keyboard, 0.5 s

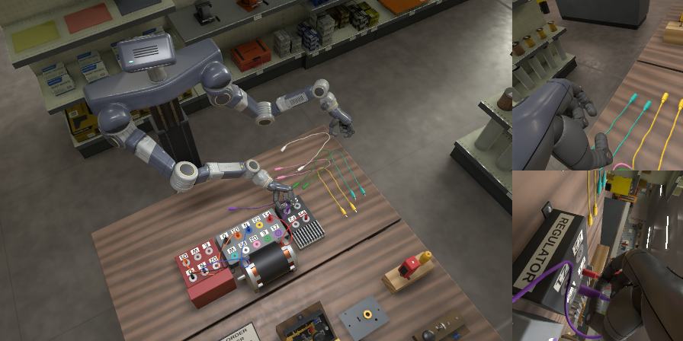R 58 1492 759, 25 50 -83, 96 -2 27, 2, tips 19 34 106, 19 57 108, 6 45 63, -10 43 56, -22 42 51. L 297 1386 1053, -9 89 -44, -98 0 20, 14, tips 17 -26 107, 17 -68 108, 6 -43 74, -10 -40 66, -21 -39 59. Base. Camera 1587, -5 84 54, 100 5 0

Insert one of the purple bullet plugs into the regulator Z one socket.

R> f7 l1 x2 thumb 0 4 -2 index 0 -3 -2
